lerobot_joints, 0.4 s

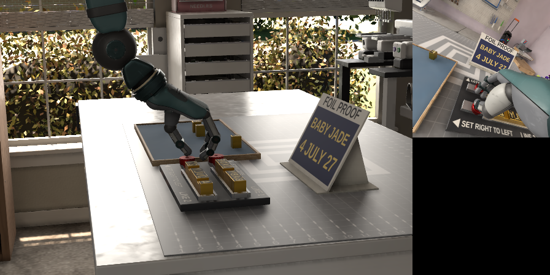R joints 90 72 99 -31 21, 84 -558 52, 22 -9 -97, -29 -96 2, 13, tips 16 41 120, 26 68 125, 7 70 125. Torso joints 970. Base. Camera -1122 -360 348, 96 -18 -22, -19 -98 -2
{"j1.pos": 90.2, "j2.pos": 72.1, "j3.pos": 98.8, "j4.pos": -31.3, "j5.pos": 21.3, "grip.pos": 14, "thumb_x.pos": 15.5, "thumb_y.pos": 40.7, "thumb_z.pos": 119.7, "index_x.pos": 26.4, "index_y.pos": 68.4, "index_z.pos": 124.7, "middle_x.pos": 6.5, "middle_y.pos": 69.6, "middle_z.pos": 125.1, "t1.pos": 969.6, "forward.pos": 0.0, "left.pos": 0.0, "turn_left.pos": 0.0}

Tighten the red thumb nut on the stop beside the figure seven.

{"j1.pos": 90.0, "j2.pos": 72.6, "j3.pos": 98.9, "j4.pos": -31.2, "j5.pos": 21.2, "grip.pos": 49, "thumb_x.pos": 15.4, "thumb_y.pos": 6.4, "thumb_z.pos": 125.8, "index_x.pos": 24.5, "index_y.pos": 69.7, "index_z.pos": 125.4, "middle_x.pos": 6.2, "middle_y.pos": 69.8, "middle_z.pos": 125.5, "t1.pos": 968.9, "forward.pos": -0.1, "left.pos": 0.0, "turn_left.pos": 0.0}
